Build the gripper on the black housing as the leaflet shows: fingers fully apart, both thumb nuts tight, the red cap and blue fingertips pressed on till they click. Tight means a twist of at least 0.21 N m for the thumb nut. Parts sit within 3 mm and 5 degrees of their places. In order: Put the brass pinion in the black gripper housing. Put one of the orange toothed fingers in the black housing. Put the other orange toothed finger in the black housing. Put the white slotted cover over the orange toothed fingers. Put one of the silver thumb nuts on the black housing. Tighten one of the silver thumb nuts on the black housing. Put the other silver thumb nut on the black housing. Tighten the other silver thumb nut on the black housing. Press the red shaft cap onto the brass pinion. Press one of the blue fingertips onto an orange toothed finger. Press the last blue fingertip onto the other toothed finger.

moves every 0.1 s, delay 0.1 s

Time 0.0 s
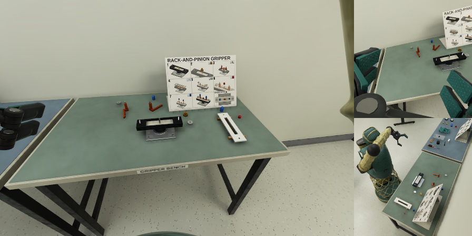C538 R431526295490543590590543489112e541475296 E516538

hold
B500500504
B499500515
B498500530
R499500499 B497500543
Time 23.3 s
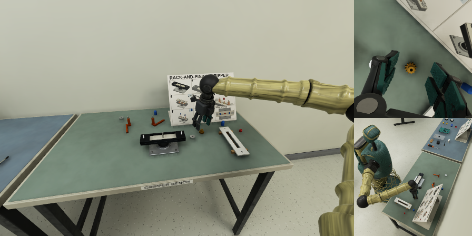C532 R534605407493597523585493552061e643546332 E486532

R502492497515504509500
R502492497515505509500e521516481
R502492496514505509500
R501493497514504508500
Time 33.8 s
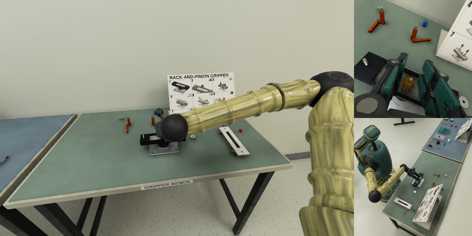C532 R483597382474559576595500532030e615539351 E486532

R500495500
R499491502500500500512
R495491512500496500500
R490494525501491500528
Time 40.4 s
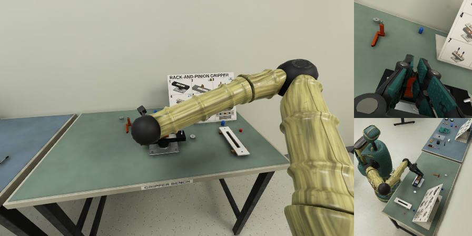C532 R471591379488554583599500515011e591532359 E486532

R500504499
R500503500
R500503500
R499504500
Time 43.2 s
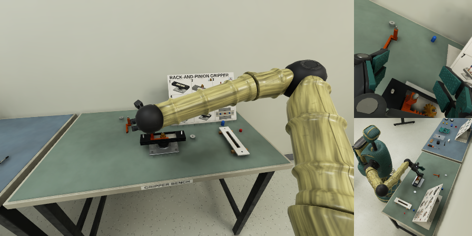C532 R463588385470558576592496540089e597532357 E486532

R483502516498481497500
R484502516498481497500
R483501516498481497500
R484501516498481498500
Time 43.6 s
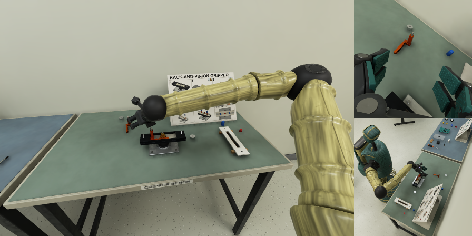C532 R456589393454562563577493564089e601535357 E486532

R485501517497481498500e504507501
R485502518497481497500e500506502
R484502517498482497500e496504503
R484502516498482497500e493505505
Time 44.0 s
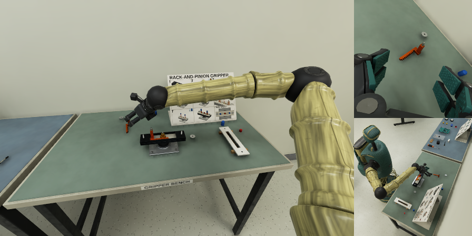C532 R449590400442567546556492583089e601537358 E486532

R485501517498481497500
R485502518498481497500
R485502517498482497500
R485502517498482497500
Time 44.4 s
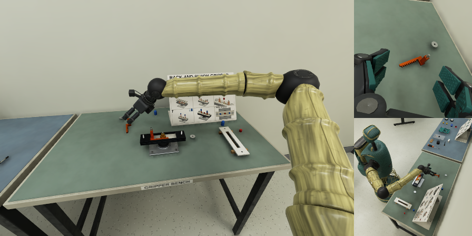C532 R442591408435572526530493595089e595541362 E486532

R485501517498482498500
R485501517498482497500
R485502517498482497500
R484501516498482497500
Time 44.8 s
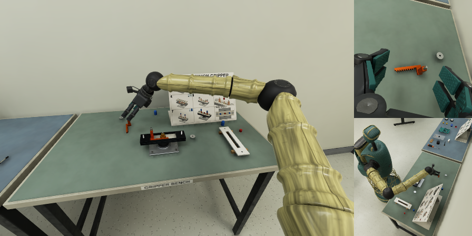C532 R436592416434575505502496600089e585552368 E486532

R485502517499482497500
R486501517499483497500
R488502514499485497500
R489502511499488498500
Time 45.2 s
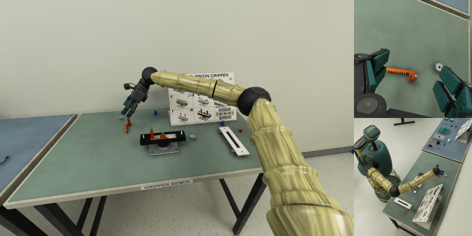C532 R430592423439578486476499597089e569559372 E486532

R493504508499492499500
R496505504500496499500
R499505501
hold
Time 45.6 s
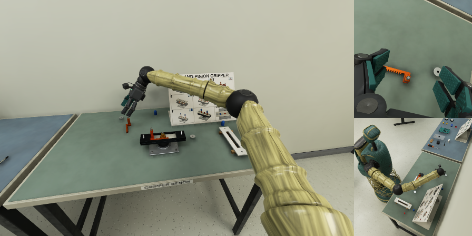C532 R428594425442579480468500595089e563561373 E486532

hold
hold
R498504499500500500472
R497509499500500500460
R496517498500500500460
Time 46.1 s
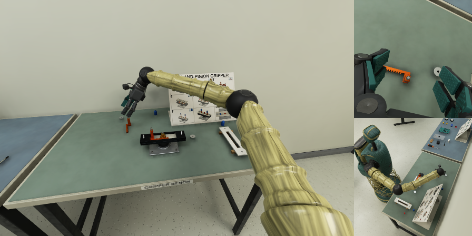C532 R428596425442579480468500595080e563562374 E486532

R496523498500500500460
R497524498500500500478
R498522498
R500516499
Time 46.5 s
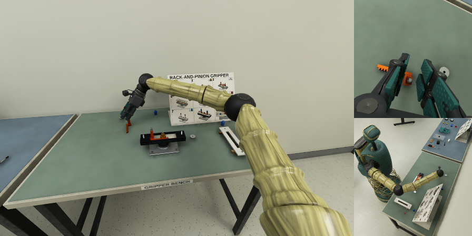C532 R426606424442579480468500595025e563567374 E486532

R500509500
R500503500
hold
R500500500500500500475
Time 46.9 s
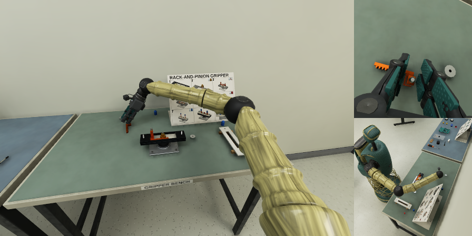C532 R426609424442579480468500595025e563568374 E486532

hold
hold
hold
hold
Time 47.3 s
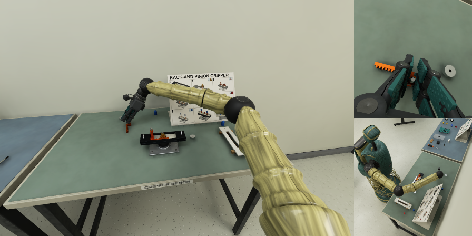C532 R426609424441579480468500595010e563568374 E486532

R500497499
R500493499
R500488500
R500485500
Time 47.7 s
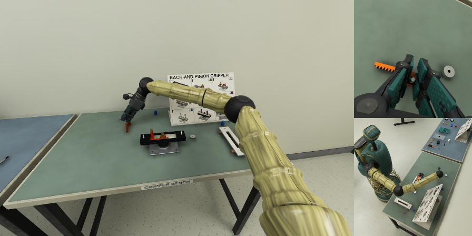C532 R426606424441579480468500595010e563567374 E486532

R500487500
R499492499
R499496499
R500499500
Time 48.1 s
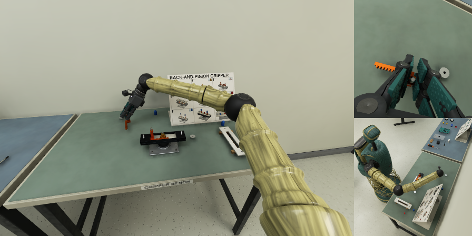C532 R426603424442579480468500595010e563565374 E486532

hold
hold
R502497499500502500500
R506495497500504500500
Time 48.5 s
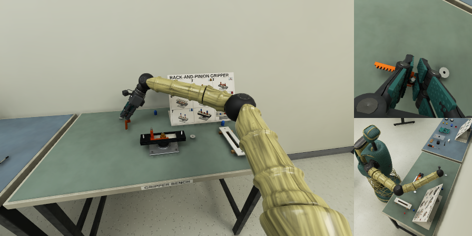C532 R427602424441579481469500595010e564565374 E486532

R513495495500508500500
R519495493500512500500
R525494492500516500500
R528493491500517500500
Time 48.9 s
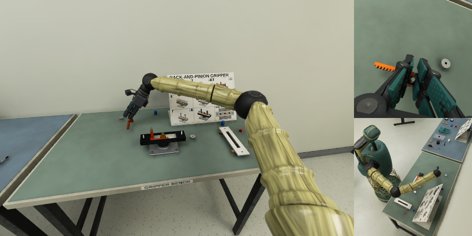C532 R434600421439579492487500599010e577560371 E486532

R528493490500517500500
R528494490499518499500
R528494490499518499500
R528493491500518500500
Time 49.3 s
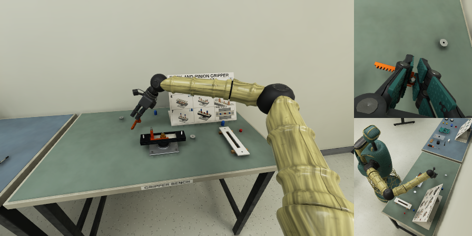C532 R447598417439579509514500599010e593551365 E486532

R529493491500518500500
R529493490500518499500
R527494489499518499500
R526493489499518500500e521483484
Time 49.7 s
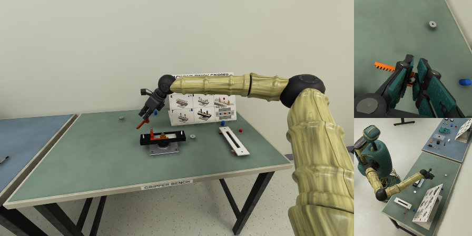C532 R459595413443578525541500591010e605541357 E486532

R527494489500518499500e520484484
R527494488500518499500
R525493487500518500500
R525493486500518499500
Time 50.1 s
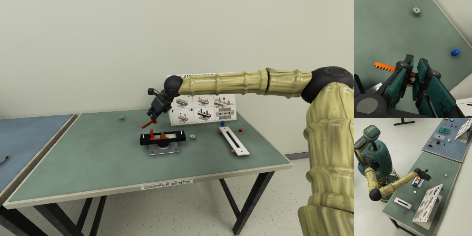C532 R471592408452578540564500577010e613534350 E486532

R525493486499519499500
R523494485499519499500
R522494482500518499500
R521494480500518499500
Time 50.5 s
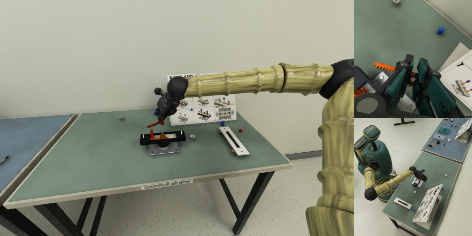C532 R482589401465578551583500556010e618528344 E486532

R520493479500519499500e503489492
R518494478499519499500
R517494477499518499500
R516495477500517499500
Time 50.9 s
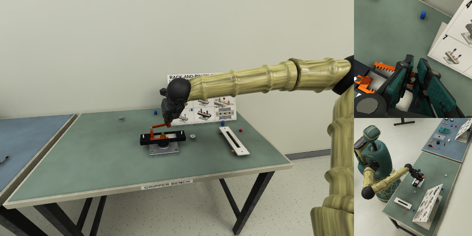C532 R491586391480579559595501531010e620523340 E486532

R513502481500514499500
R509510487499511499500
R505513493499506499500
R501511497
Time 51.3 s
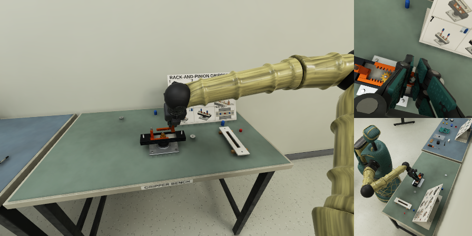C532 R495589385491579561599500515010e618520340 E486532

R500506499
hold
hold
R499499500
hold
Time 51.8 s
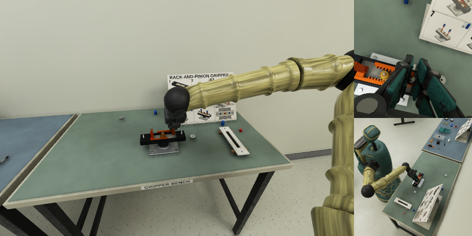C532 R495591385491579561599500515010e618521340 E486532

hold
R500501500
R500503500500500501500
R500505501
R500504500
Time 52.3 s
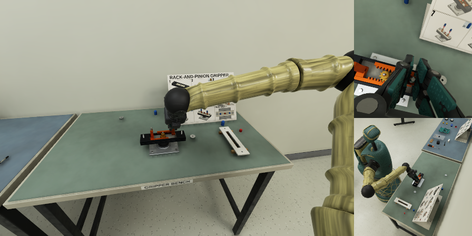C532 R495592385490579561599501515010e618521341 E486532

R500503500
R499503500
R499504500
R500505499
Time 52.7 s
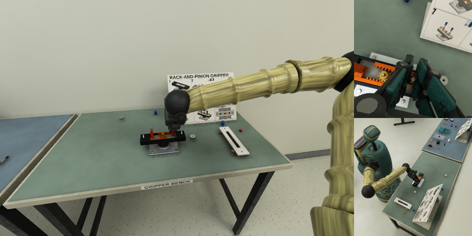C532 R495594385490579561599501515010e618522341 E486532

R500504499
R500504500
R499504500
hold
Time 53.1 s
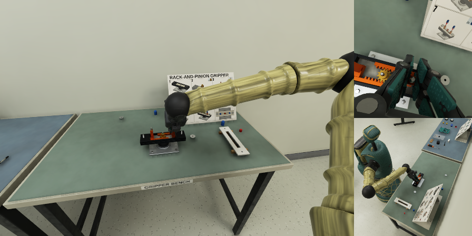C532 R495596385490579561599501515010e617522342 E486532

R500500500
hold
hold
hold
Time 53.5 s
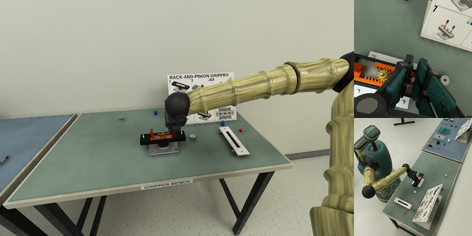C532 R495595385490579561599501515010e618523342 E486532

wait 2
R501500500
R502500500
R503500500
R503500500500500500517
hold
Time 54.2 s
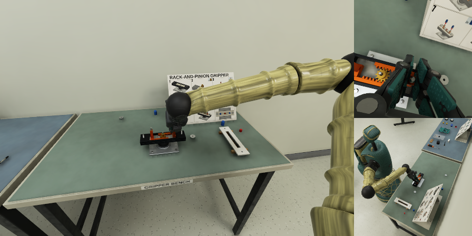C532 R496595385490579561599501515011e619523341 E486532

hold
hold
R499498500
R500493500
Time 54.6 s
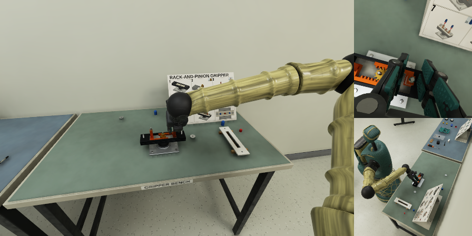C532 R497595385490579561599501515028e619523341 E486532

R500486500
R502473500
R508464500498500499515
R525471500493500499500
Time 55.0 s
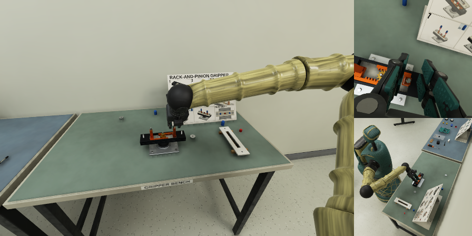C532 R498585385490579560599501515028e622519337 E486532

R542485502489500498530e537515479
R552499504487500498500
R554507503486499497513
R554510502486499497500
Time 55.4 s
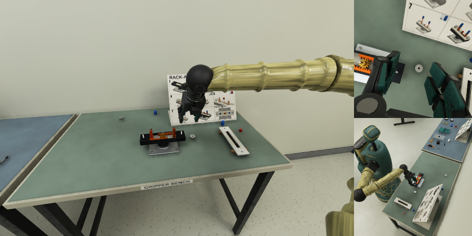C532 R519582386492589544599501516069e639528327 E486532

R554510502486500497514
R554511502485500497500
R554511503485500497500e525526483
R553510503486500497500e522525484
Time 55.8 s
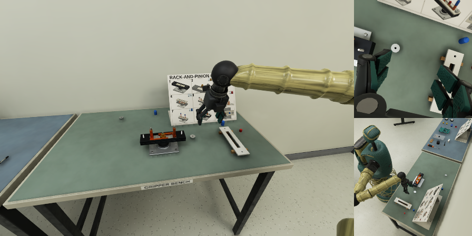C532 R543587387495597524599501516083e652539318 E486532

R553511502486500496500e518523486
R551514502487500496500e515520487
R547519503488500497500
R532525502491500498500
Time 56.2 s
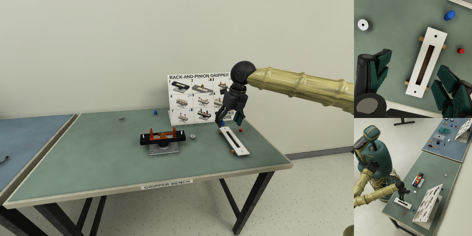C532 R565592388498600505599501517083e660549311 E486532

R517529501495500498500
R506523500498500498500
R501514499
R500507499
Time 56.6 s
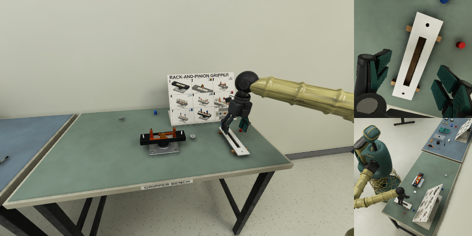C532 R570602388500600500599500517083e661552310 E486532

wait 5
R499499499
hold
R499499500
hold
